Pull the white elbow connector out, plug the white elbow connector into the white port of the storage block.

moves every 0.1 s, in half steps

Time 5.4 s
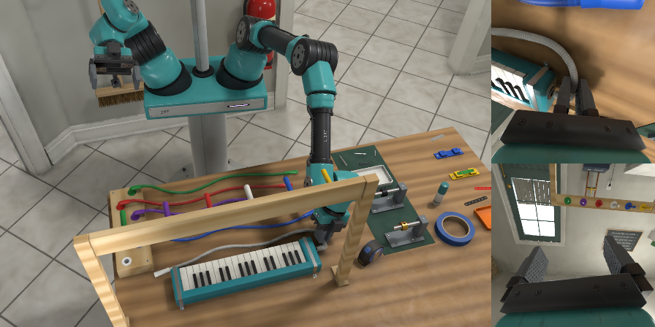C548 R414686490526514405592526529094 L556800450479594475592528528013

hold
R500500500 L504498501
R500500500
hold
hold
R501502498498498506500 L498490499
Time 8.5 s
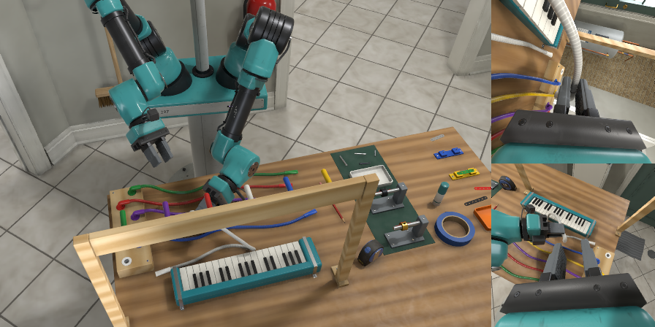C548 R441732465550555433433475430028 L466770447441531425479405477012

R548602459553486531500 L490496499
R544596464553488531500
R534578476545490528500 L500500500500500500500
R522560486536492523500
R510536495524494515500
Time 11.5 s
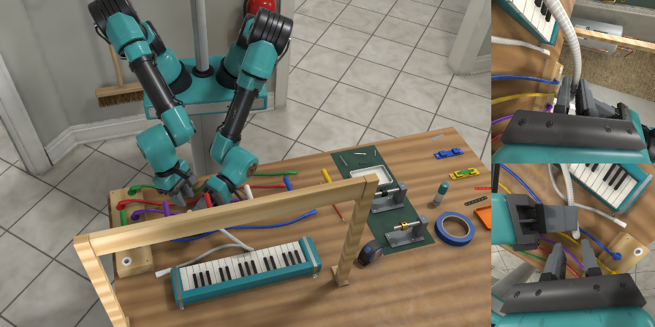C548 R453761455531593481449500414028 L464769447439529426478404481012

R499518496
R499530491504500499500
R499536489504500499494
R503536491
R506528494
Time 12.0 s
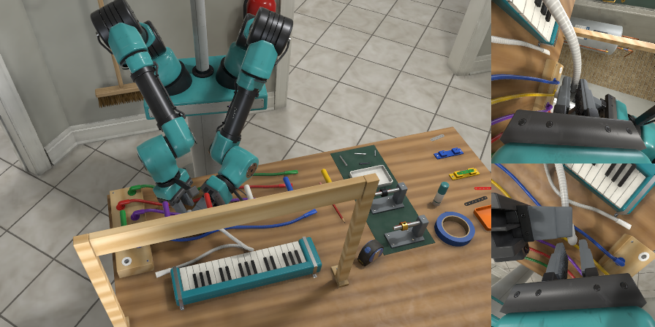C548 R453768453531594484449502414022 L464769447439529426478404481012

R506522496
R505518498
hold
R500502500
R500500500500500500478
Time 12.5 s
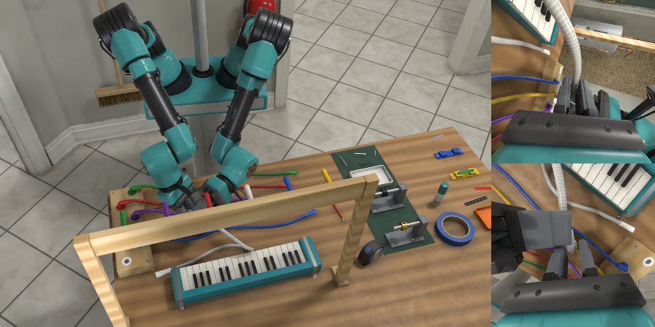C548 R454772452531594484449502414022 L464769447439529426478404481012

hold
hold
hold
hold
hold
L500500500500500500515
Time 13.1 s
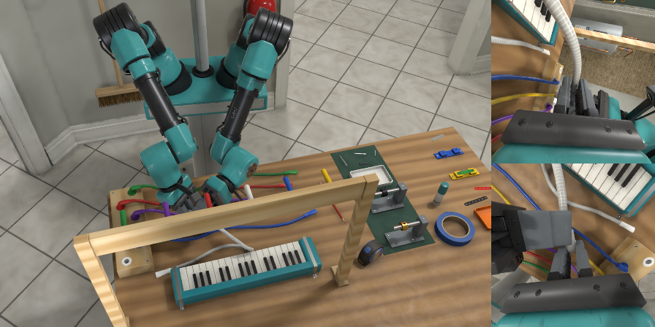C548 R454772452531594484449502414013 L464769447439529426478404481013

hold
hold
hold
L504498506
L511496512
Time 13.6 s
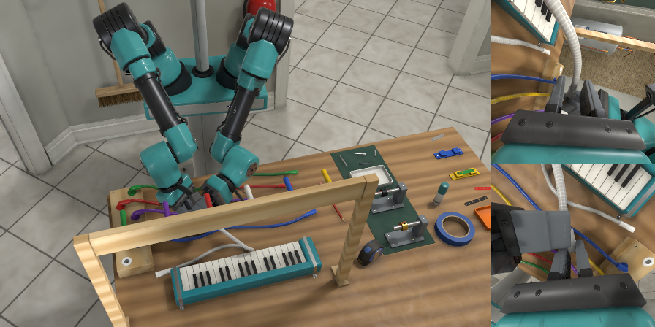C548 R454772452531594484449502414013 L465769448439529426478404481027

R494500498500502500500 L519490526
R484500490502508501500 L530482542
R469502481502518501500 L539472560
R449506470501528503500 L541464571
R428506458502538505500 L540458580
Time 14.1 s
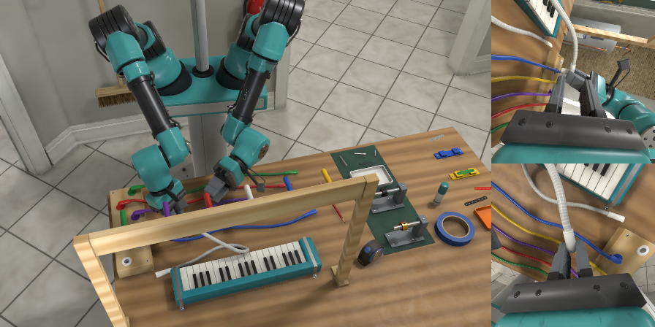C548 R445773447527594481436503423013 L474762462440529426478404481027

R412506448502546505500 L538458581
R407508445502550505500 L537456583
R405510444504550506500 L537456583
R406514446504548506500 L535458576
R412518448502546505500 L530464565
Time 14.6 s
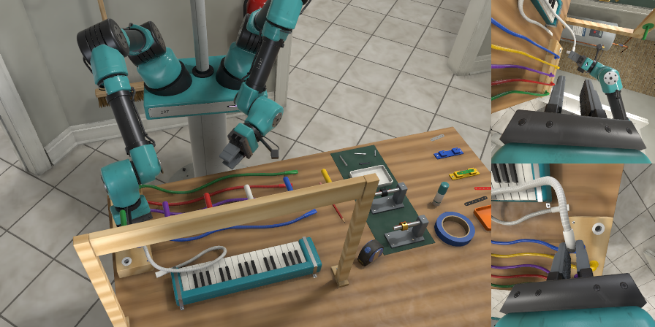C548 R420776433513596476409502460013 L484750484440529426478404481027

R431528455501538504500 L524472553
R459546467501524504500 L515482535
R480548478501514503500 L508490520
R495538490
R499522496
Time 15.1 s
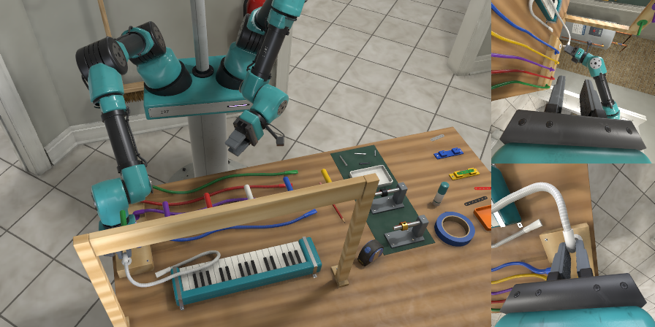C548 R412786427507597475403500476013 L487747491439529426478404481027

R501510498
hold
hold
hold
hold
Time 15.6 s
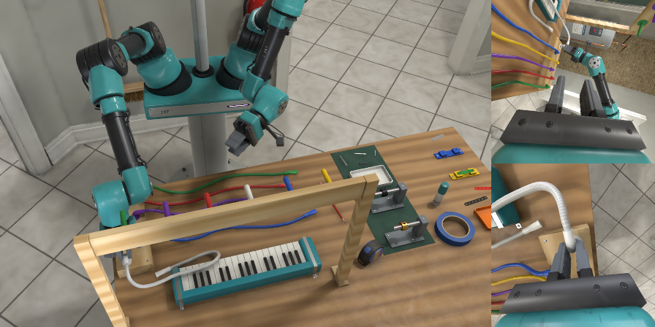C548 R412786427507597475403500475013 L487747490439529426478404481027

hold
hold
hold
hold
hold
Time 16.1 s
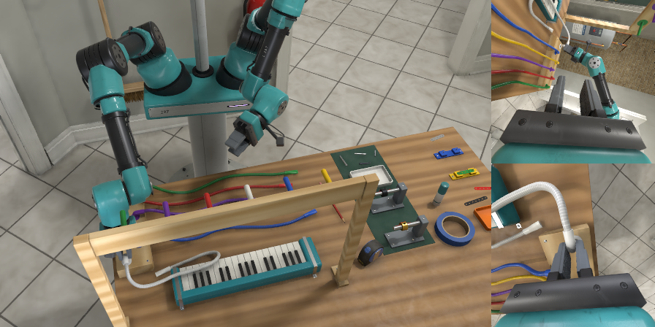C548 R412786427507597475403500475013 L487747490439529426478404481027

hold
hold
hold
hold
hold
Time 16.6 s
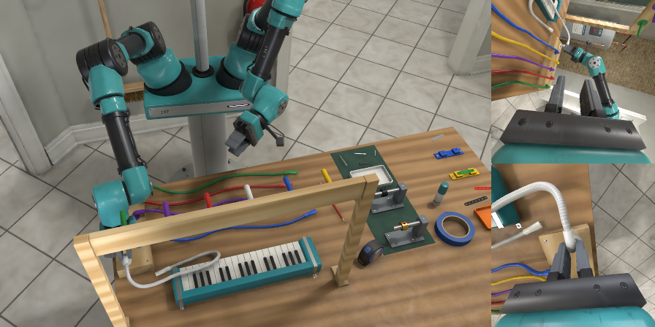C548 R412786427507597475403500475013 L487747490439529426478404481027

hold
hold
hold
hold
hold
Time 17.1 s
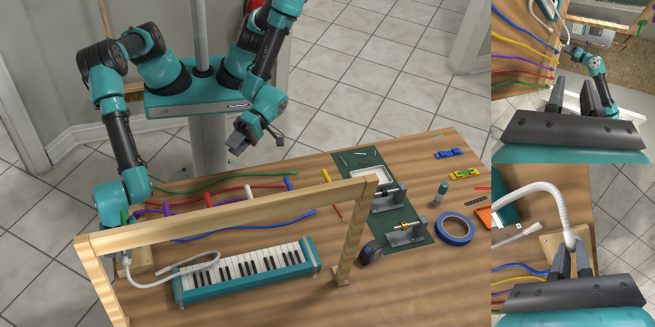C548 R412786427507597475403500475013 L487747490439529426478404481027

hold
hold
hold
hold
R495506502
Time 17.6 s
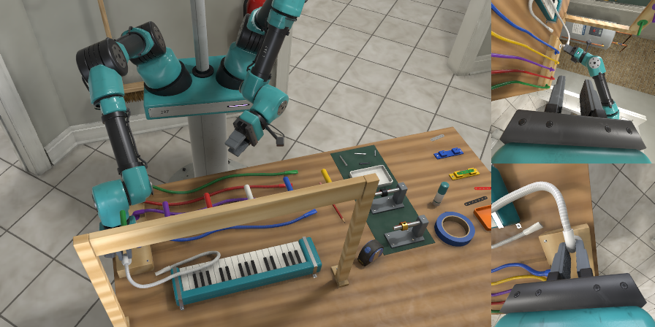C548 R412786427507597475403500475013 L487747490439529426478404481027

R492512506
R494514504
R499514502
R499514502
R499510502
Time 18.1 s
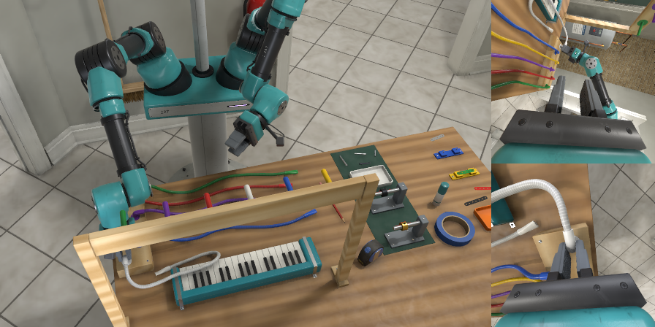C548 R411790427507597475403500475013 L487747491439529426478404481027

hold
hold
R500504500
hold
hold
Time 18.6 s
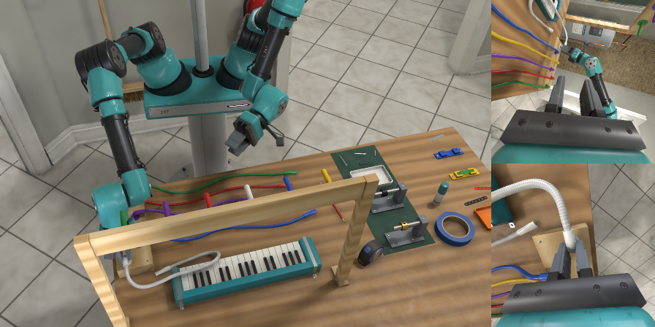C548 R411790427507597475403500475013 L487747490439529426478404481027

R499508502
R499514502
R499516504
R498518506
R498520506
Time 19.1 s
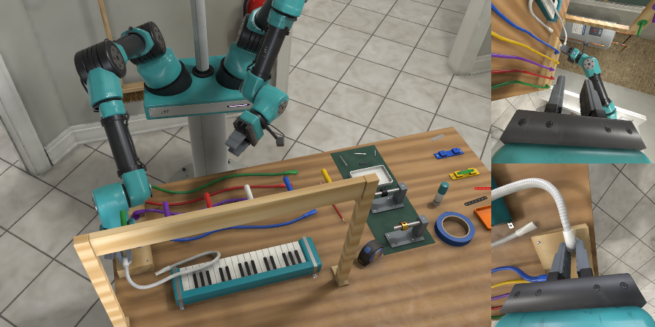C548 R411791428507596473403500475013 L487747491439529426478404481027

R498522506
R498524506
R498526506
hold
R498522506
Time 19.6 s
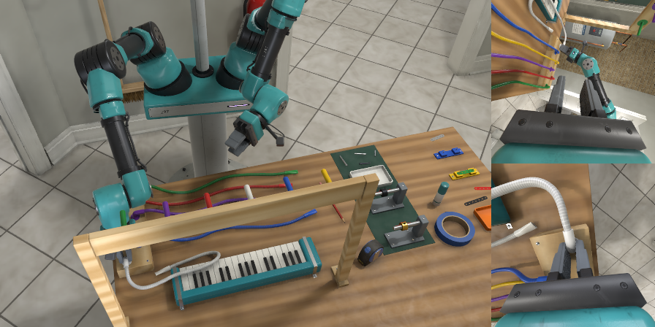C548 R411792428507596473403500475013 L487747491439529426478404481027

hold
R499524504
hold
hold
hold
R499518502
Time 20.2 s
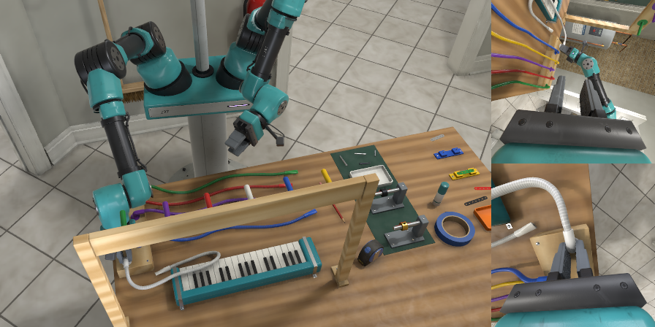C548 R411792428507596473403500475013 L487747491439529426478404481027

R499510502
R499504502
R500498500
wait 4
R500496500
hold
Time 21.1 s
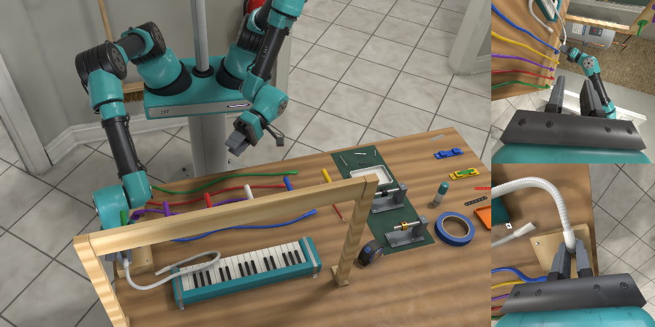C548 R411792427507597475403500475013 L487747490439529426478404481027

hold
R500498500500500500521
hold
hold
hold
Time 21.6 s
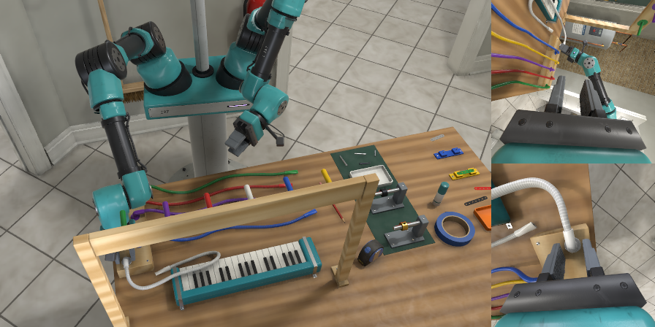C548 R411792427507597475403500475034 L487747490439529426478404481027

R499492504
R497480508
R496462518
R495448528
R487436544
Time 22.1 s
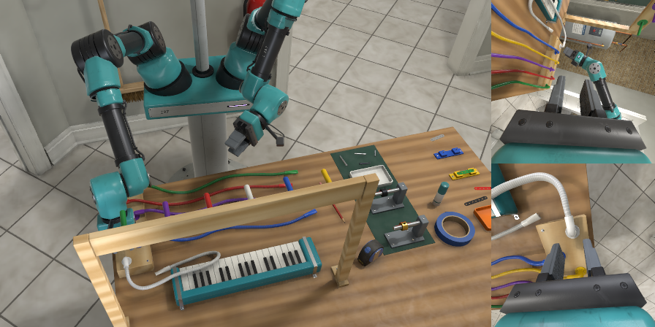C548 R410784431507597475403500475034 L487747490439529426478404481027

R482436559
R481434567
R482436570
R482442564
R486454552
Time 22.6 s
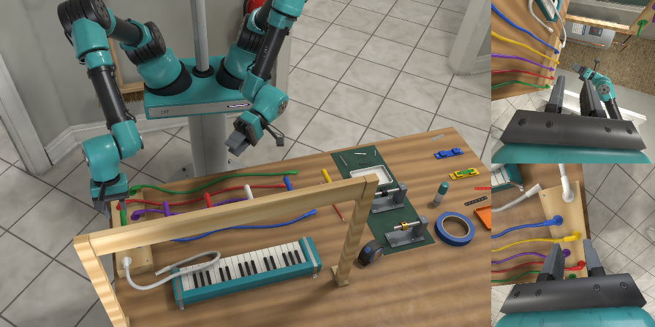C548 R405766450507596475403500475034 L487747490439529426478404481027

R489468537
R495480521
R496490511
R499498504
hold
hold
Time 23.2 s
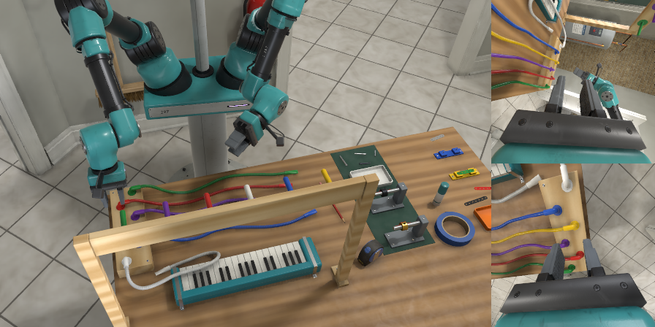C548 R404762454507597475403500475034 L487747490439529426478404481027

hold
hold
hold
R501502498
hold
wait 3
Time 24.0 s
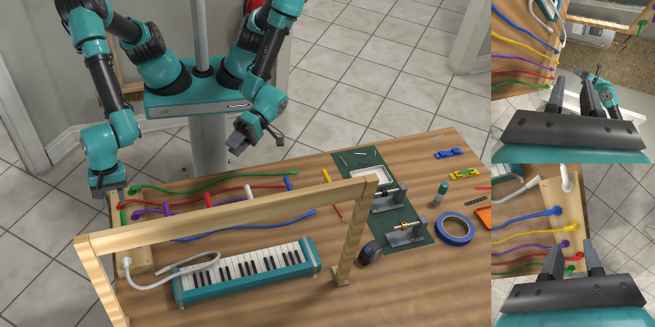C548 R404762454507597475403500475034 L487747490439529426478404481027

hold
hold
hold
hold
hold
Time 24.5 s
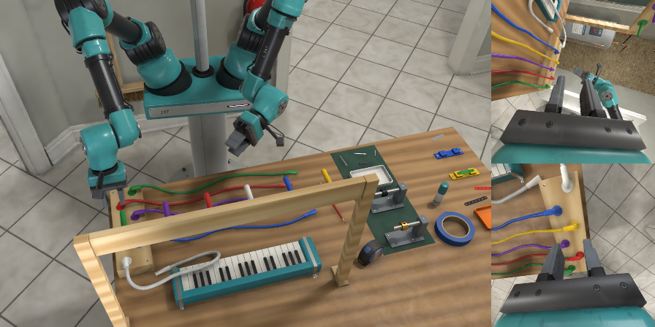C548 R404762454507597475403500475034 L487747490439529426478404481027

done
